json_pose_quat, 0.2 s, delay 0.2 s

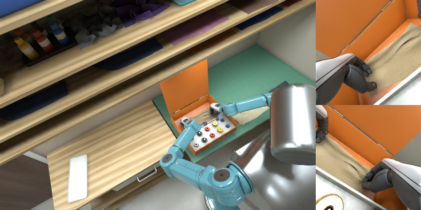R 481 -96 28, 2 10 -99, 100 -10 1, 0, tips 15 39 125, 22 52 125, 4 53 125. L 500 112 22, -3 0 -100, -100 1 3, 27, tips 15 -26 125, 21 -67 125, 5 -68 125. Base. Camera 26 399 1178, 54 -15 -83, -48 -86 -16
{"right": {"position": [0.481, -0.096, 0.028], "rotation": [0.032, -0.739, -0.672, -0.041], "gripper": 0.000, "thumb": [0.015, 0.039, 0.125], "index": [0.022, 0.052, 0.125], "middle": [0.004, 0.053, 0.125]}, "left": {"position": [0.500, 0.112, 0.022], "rotation": [0.008, 0.705, -0.709, -0.011], "gripper": 0.027, "thumb": [0.015, -0.026, 0.125], "index": [0.021, -0.067, 0.125], "middle": [0.005, -0.068, 0.125]}, "base": [0.000, 0.000, 0.000]}

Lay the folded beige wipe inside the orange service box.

{"right": {"position": [0.484, -0.096, 0.033], "gripper": 0.006, "thumb": [0.015, 0.035, 0.124], "index": [0.022, 0.058, 0.125], "middle": [0.004, 0.059, 0.125]}, "left": {"position": [0.499, 0.113, 0.019], "rotation": [0.010, 0.705, -0.709, -0.014], "gripper": 0.028, "thumb": [0.015, -0.027, 0.124], "index": [0.021, -0.068, 0.126], "middle": [0.004, -0.068, 0.126]}}
